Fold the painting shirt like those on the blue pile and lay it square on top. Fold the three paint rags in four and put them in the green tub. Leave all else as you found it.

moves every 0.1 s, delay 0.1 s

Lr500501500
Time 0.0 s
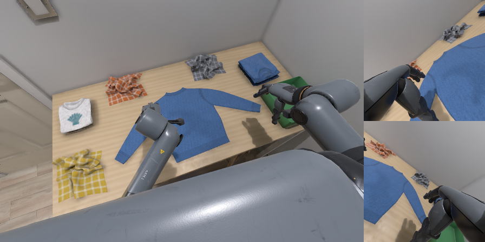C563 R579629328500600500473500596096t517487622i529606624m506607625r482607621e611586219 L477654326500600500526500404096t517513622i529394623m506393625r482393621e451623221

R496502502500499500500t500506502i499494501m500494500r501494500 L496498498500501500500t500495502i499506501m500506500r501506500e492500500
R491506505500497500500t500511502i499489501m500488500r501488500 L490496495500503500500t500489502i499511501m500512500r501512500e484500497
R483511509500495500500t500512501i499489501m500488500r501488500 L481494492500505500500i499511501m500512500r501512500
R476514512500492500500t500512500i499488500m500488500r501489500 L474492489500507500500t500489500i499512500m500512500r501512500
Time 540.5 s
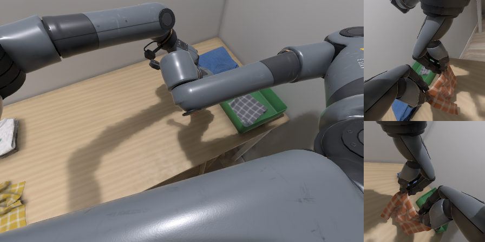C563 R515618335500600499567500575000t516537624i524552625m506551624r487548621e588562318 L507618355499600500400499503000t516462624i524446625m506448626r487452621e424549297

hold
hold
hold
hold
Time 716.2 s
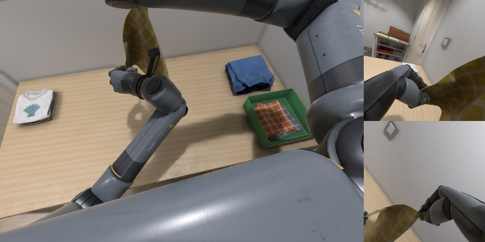C563 R478557357516595526461482590000t515544623i524551625m506551626r487547621e565547328 L456603348486550585599501516000t515462624i524449625m506451625r487453621e445620245

R505502500498500499500 L496494498496507500500
R505503500e506497499 L496494497496507500500
R506503499498500500500e508495499 L497495497496507499500
R507503499498500500500e510493498 L497495497496508499500t505471487
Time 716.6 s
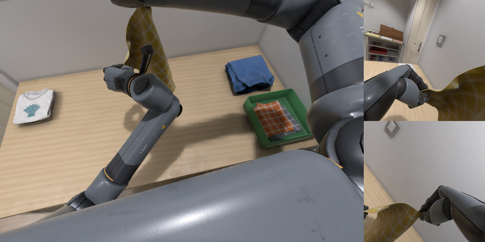C563 R480559357517596524461485591000t515544623i524551625m506551626r487547621e567548328 L455602347494555584600502506000t515462624i524449625m506451625r487453621e442620243

R507503499498500499500e509493498 L497494497496508500500
R506503499498500499500 L497494497496508500500e483498501
R505504499 L496495497495508500500e477496504
R505503499498500500500 L497495497495509500500e482496502
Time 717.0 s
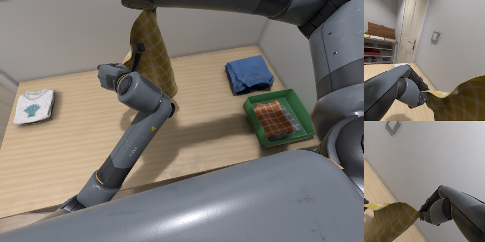C563 R483561356518596521461488591000t515544623i524551625m506551626r487547621e571546327 L454599346506560580600501492000t515462624i524449625m506451625r487453621e435619243

R506504499498500500500 L497496497495508500500e490499499
R507504499498500499500 L498495497495507500500e494499500
R507504498498500499500 L499495497495507501500
R506504498498500500500 L499496497494507501500
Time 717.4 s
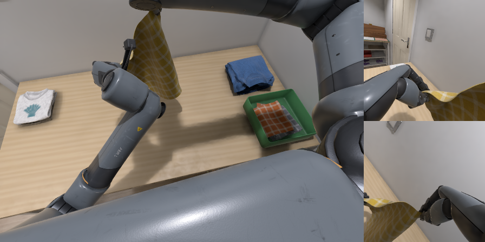C563 R486562356519597518461491591000t515544623i524551625m506551626r487547621e574546326 L453598344515566573598500480000t515462624i524449625m506451625r487453621e431618243

R506505499498500500500 L498495497494507501500
R506505499498500500500 L498495496495507502500
R506505498498500500500 L499496496495507502500e503501500
R506505497497500500500 L499496496495507501500
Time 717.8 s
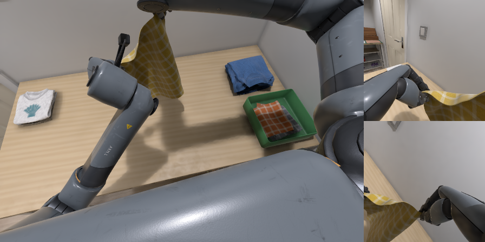C563 R488565355519597515461493592000t515544623i524551625m506551626r487547621e576548325 L453596342520572566595501470000t515462624i524449625m506451625r487453621e431618243

R506505497 L499495496494507501500
R506505498498500500500 L499495496494507502500
R506506498498500499500 L499496496495507502500
R506506497498500499500 L499497496495507501500
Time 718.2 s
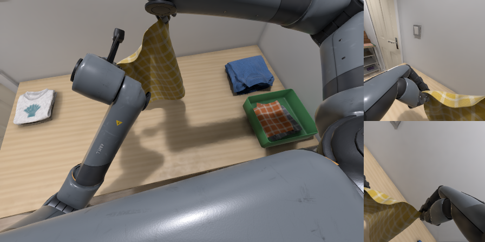C563 R491566354519597513460496592000t515544623i524551625m506551626r487547621e578549324 L453595341525577558592500461000t515462624i524449625m506451625r487453621e431618245

R506506497498500500500 L499496496495507501500
R506506497498500500500 L499496496494506501500
R506506497498500500500 L499496496494506502500
R505506497498500500500 L500497495495507502500
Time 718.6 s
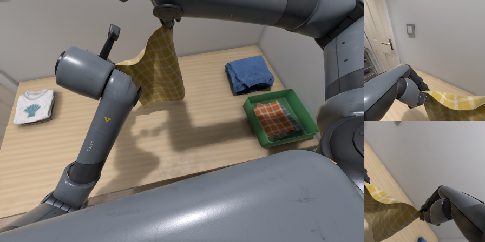C563 R494570353520598509460499592000t515544623i524551625m506551626r487547621e582550323 L452593339529583548587497452000t515461624i524449625m506450625r487453621e430617247

R505506497498500500500 L499497495495507502500
R506506496498500500500 L499497496494507501500
R506506496497500500500 L500498496494507501500
R505506497 L501498496495507501500
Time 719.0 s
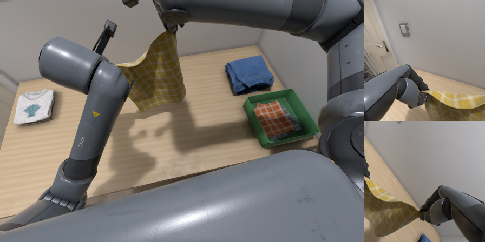C563 R496572351519598507460502592000t515544623i524551625m506551626r487547621e584551322 L452592336532587538582495443000t515461624i524449625m506450625r487453621e429616250

R505506497498500499500 L500498495495507502500
R505506497498500499500 L500498495494507502500
R505506496498500500500 L500499496494507501500e495496506
R505506496498500500500 L501500496495507502500e487494505
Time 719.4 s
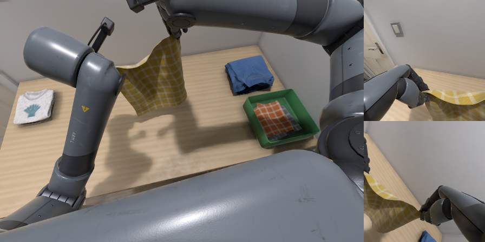C563 R498575350520598503460505592000t515544623i524551625m506551626r487547621e586552320 L453592334533590527576492435000t515461624i524449625m506450625r487453621e428614252

R505506497498500500500 L501499496496507503500e477490505
R504506496497500500500 L502499496496507503500e461481507
R504506496 L501500495496507503500e451472506
R504506496498501499500 L500500494495506504500e463477505
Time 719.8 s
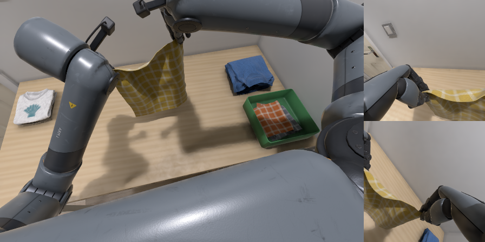C563 R500577348520598500460508591000t515544623i524551625m506551626r487547621e588553320 L453592332532593519570491429000t515461624i524449625m506450625r487453621e418610254

R505505496498501499500 L500500494495507503500e484488504
R506505496498500500500 L502500495496507503500e490491503
R506506496498500500500 L503500496496507503500e487488503
R504506496497500500500 L502500495496507503500e487487503
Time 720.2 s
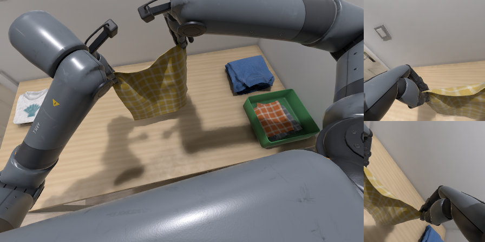C563 R502580346521598497461511591000t515544623i524551625m506551626r487547621e591554318 L454592329527596509562490422000t515461624i524450625m506450625r487453621e406601256

R503506496 L501501495496507503500e488488503
R504506496498500500500 L501501495496507503500e489488504
R505506496498500500500 L502501495495507503500e491489504
R504506496498500500500 L503501494495507503500e492490503
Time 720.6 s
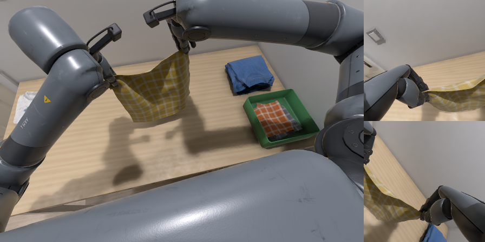C563 R504583344521598494461514591000t515544623i524551625m506551626r487547621e593555316 L454592327523597500554487417000t515461624i524450625m506450625r487453621e401596257

R504506495498500500500 L503501494496507503500e493490503
R504506495498500500500 L502501495497506503500e493491503
R503505496498500500500 L502501495496506503500e494491503
R503505496498501499500 L502502496496506503500e494490503
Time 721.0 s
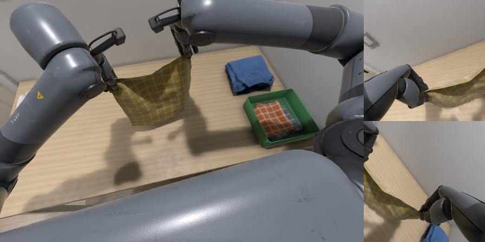C563 R506585342521597491461516590000t515544623i524551625m506551626r487547621e595555315 L455593324518598493547485413000t514461624i524450625m506450625r487453621e398592259

R503505496498501499500 L503502496497506503500e494490503
R503505497498500500500 L502502496497505502500e493490502
R503504497 L502501496497504502500e494490503
R502503497499500500500 L502501496497504502500e494490503
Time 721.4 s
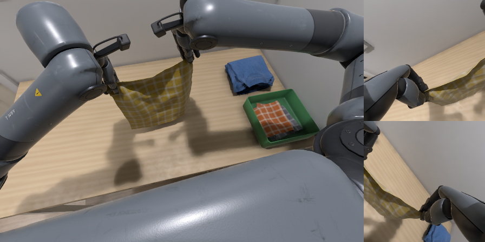C563 R507587341521597489461519590000t515544623i524551625m506551626r487547621e595556315 L456594323514598487541482410000t514461624i524450625m506450625r487453621e396589259

R502503497 L502501497498504502500e494491502
R502503498499500500500 L501501498498504501500e494491501
R502503498499500500500 L501502498498503501500e494491501
R501502498499500500500 L501501498499502501500e495490501
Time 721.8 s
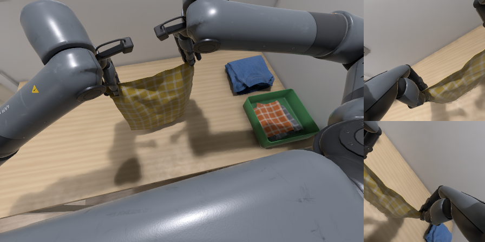C563 R508589340521597487461520590000t515544623i524551625m506551626r487547621e597556314 L456595321510598482535480409000t514461624i524450625m506450625r487453621e393584261

L501500498499501501500e495491501
hold
hold
hold
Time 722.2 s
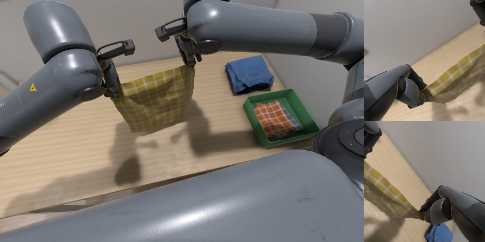C563 R508589339521597487461521590000t515544623i524551625m506551626r487547621e597557313 L457595320508598481534479408000t514461624i524450625m506450625r487453621e392581261

hold
hold
hold
hold
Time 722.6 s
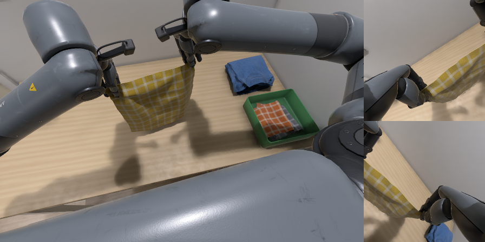C563 R508589339521597487461521590000t515544623i524551625m506551626r487547621e597556313 L457595320509598481534479408000t514461624i524450625m506450625r487453621e392581261

hold
hold
hold
hold
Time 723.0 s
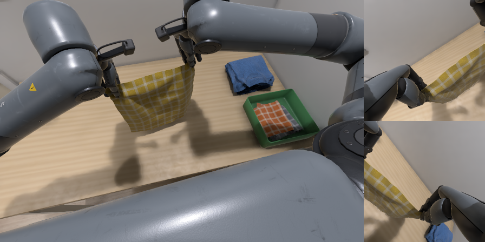C563 R508589339521597487461521590000t515544623i524551625m506551626r487547621e597556313 L457595320509598481534479408000t514461624i524450625m506450625r487453621e392581261

hold
R502502497500500499500 L501502497e497497498
R504505494 L501505494500501500500e494494495
R505507492500500498500 L501507492e493494494
R505509492500499497500 L502509490499500500500e494496494
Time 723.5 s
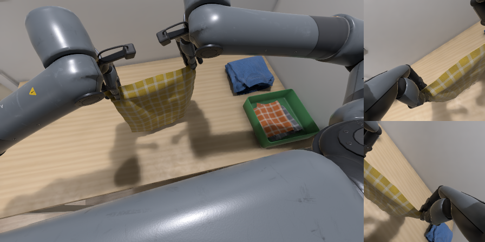C563 R510591337523596487462521590000t515544623i524551625m506551626r487547621e598557313 L457597318508598481534479408000t514461624i524450625m506450625r487453621e390580259

R504511494500499496500 L501511492e496499493
R502512497501499496500 L500512496499500499500e497501493
R499511502 L498513502
R497511508501500499500 L496512508500500500500
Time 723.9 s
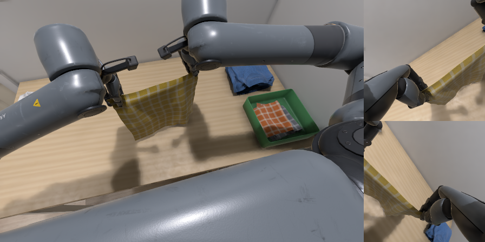C563 R510596336527595488461522589000t515545623i524551625m506551626r487547621e597558313 L457602317509597480534478409000t514461624i524450625m506450626r487453621e388580257

R495510514501500500500 L494510514501501501500
R493509518 L493508518
R492507519 L492506519501500500500
R492505519 L492506518
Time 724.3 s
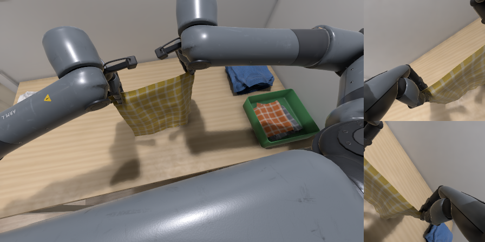C563 R508600343527595488461522590000t515545623i524551625m506551626r487547621e594561315 L454605324508598480533479408000t514461624i524450625m506450626r487453621e389580257

R493504518501500501500 L492505518
R493504518 L492504518
R493504518500500501500 L492504518
R493504518 L492504518
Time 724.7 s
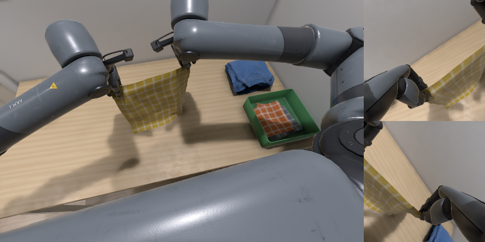C563 R505601350527596489461521590000t515545623i524551625m506551626r487547621e591562316 L451607331509598480534479408000t514461624i524450625m506450626r487453621e389579258

R493506517 L492505517
R493507517501500501500 L492507516501500501500
R494508516501500502500e494501503 L493509515
R494509516 L493509515502500500500
